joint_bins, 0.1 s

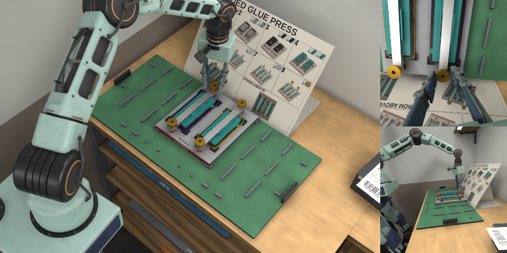R joints -17 57 -33 73 31 60 148, 638 -17 78, -1 -1 -100, -22 98 0, 35. Torso joints 414. Base. Camera -250 -516 1137, 52 34 -78, 56 -83 1

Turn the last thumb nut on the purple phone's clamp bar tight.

133 127 137 125 118 128 88 79 128 128 128 128
